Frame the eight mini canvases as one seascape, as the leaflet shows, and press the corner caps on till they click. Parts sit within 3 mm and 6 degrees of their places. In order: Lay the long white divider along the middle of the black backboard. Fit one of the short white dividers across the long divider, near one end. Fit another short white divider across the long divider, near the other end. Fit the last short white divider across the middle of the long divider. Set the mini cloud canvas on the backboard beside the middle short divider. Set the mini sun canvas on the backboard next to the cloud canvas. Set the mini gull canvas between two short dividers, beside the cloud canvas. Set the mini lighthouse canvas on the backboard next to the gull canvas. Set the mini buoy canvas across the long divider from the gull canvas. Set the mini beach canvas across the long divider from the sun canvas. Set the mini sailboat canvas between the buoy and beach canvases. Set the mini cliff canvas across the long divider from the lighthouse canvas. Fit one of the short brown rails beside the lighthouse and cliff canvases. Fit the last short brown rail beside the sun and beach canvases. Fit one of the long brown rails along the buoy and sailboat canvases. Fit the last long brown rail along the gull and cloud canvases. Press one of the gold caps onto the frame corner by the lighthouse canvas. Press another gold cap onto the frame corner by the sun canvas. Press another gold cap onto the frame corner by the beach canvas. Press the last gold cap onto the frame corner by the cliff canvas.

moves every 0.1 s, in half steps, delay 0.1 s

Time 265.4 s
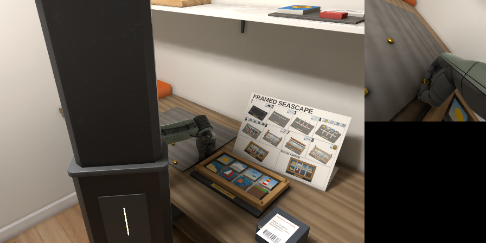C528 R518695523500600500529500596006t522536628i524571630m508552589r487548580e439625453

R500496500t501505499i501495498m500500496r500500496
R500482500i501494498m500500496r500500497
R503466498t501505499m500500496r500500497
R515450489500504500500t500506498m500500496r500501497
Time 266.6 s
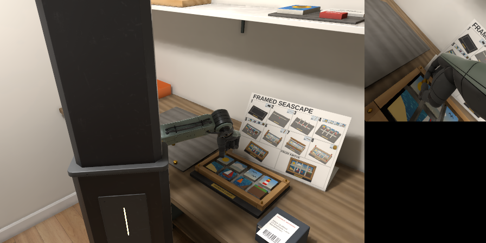C528 R542681505499600501549500587004t522538628i525570631m508553576r487551568e448626458

R583500439497520499500
R583500439497522499500
R583500439499522498500
R580498438499522498500
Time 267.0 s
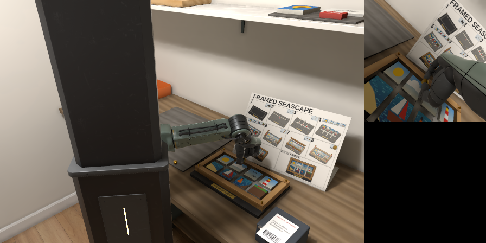C528 R561681491499600501562500578005t522538628i525570631m508553576r487551567e460625459

R580498438497522499500
R581500440497522499500
R581500440499520498500
R576500443499518498500
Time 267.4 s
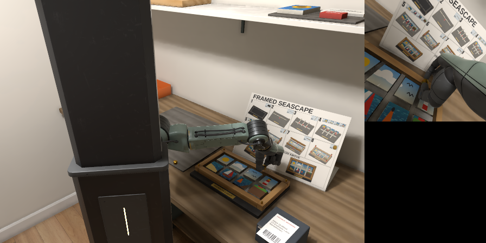C528 R579681478499600501575500567005t522538628i525570631m508553576r487551567e474623458

R565500452499518498500
R549502465499514498500
R532504475497508499500
R516506488497504499500
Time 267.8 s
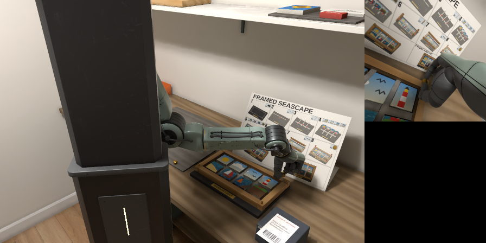C528 R593682467499600501582500557005t522538628i525570631m508553576r487551567e486619455

R503508498499502498500
R500506500
hold
hold
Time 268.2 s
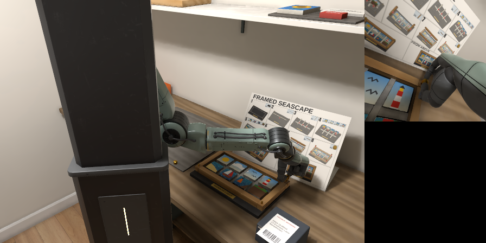C528 R595683465500600500583500555005t522538628i525570631m508553576r487551567e488618454

hold
R499502503499500498500
R499504503
R498506501499500498500
R500508500
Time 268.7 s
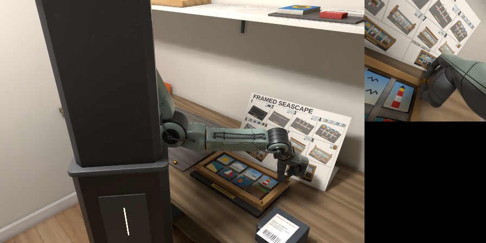C528 R595684466501600500583500555005t522538628i525570631m508553576r487551567e487619454

R500508500
R500508500
R500506500
R500504500
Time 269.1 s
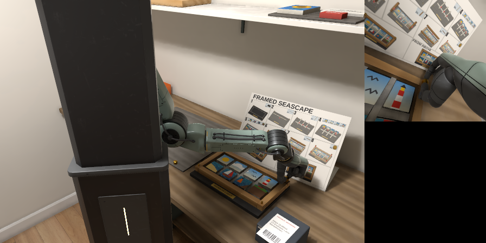C528 R595686466501600500583499555005t522538628i525570631m508553576r487551567e487619454

hold
hold
hold
R499506498t502509497i501491496r500500501
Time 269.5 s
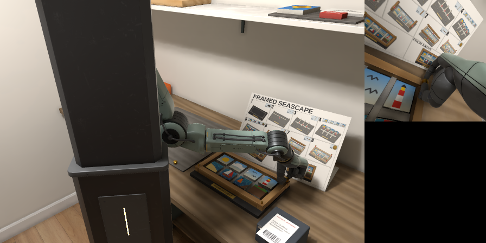C528 R596686466501600500583499555005t522538628i525570631m508553576r487551567e488619454

R499512498t503511495i502489494
R500516500
R498518501501500502500t502512496i502488495r500501500
R498518501m500501499
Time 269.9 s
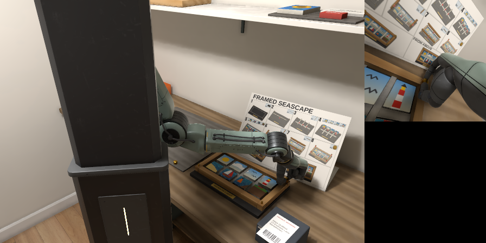C528 R596687466502600500583499555004t523538628i525569630m508553576r487551568e488618454

hold
Rt500512496r500500499
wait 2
R497506499t500506498i501494498
R497498499499500503500t501500500i500499500r500500501
R497498499t500499500i500500499
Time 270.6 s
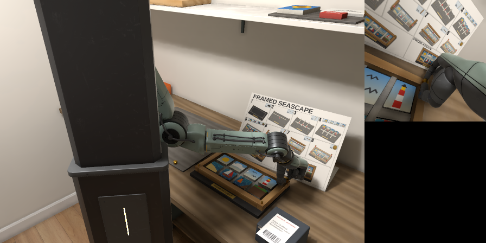C528 R596687466501600500583499555005t523538628i524569630m508554575r487552567e488618454

R497498499t500499500i500501500
Rt500499499i500501499
R498496501i500499499
R493488508500504500500t500496500i500502499
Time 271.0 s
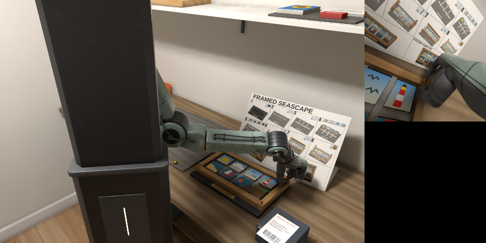C528 R595687466500600500584500555007t523537628i524572631m508554575r487552568e488619454

R485478518500510500500t500494501i499508499m500499505r500498504
R466476540500518500500t500496501i499509500m500499507r500497507
R449482559500526500500i499506501m500500507r500497508
R435490572500530500500t500501500m500500507r500499506
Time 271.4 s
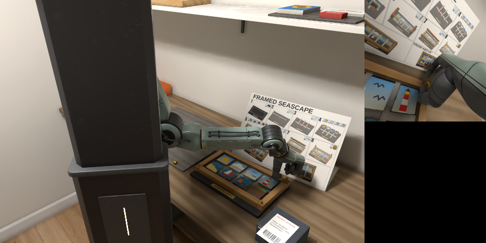C528 R591683470500600500588500548016t523531628i523578629m508553580r487550572e481621457

R429496577500532500500m500499506r500500505
R426500577500528500500m500499505r500500503
R423502574501524502500m500499503
R422502572501522502500
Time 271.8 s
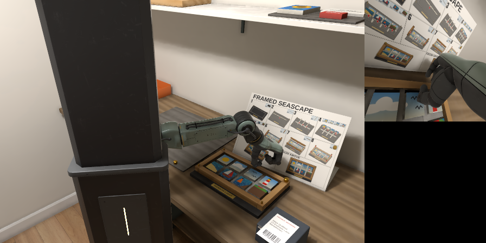C528 R576681487500600500596500527015t523532628i523580631m508553588r487549579e463625461

R419500572500520500500
R418500570500518500500
R419502567501514502500
R418502565502512503500
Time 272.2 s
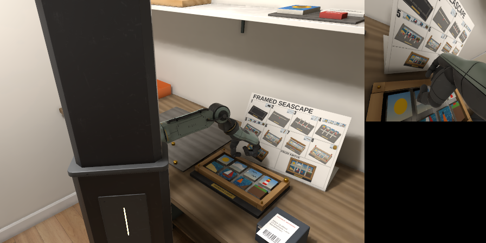C528 R558681502501600499599499511015t523532628i523580631m508552589r487549579e450626459

R415502565501510502500
R414502563501506502500
R412500564502504503500
R410502561
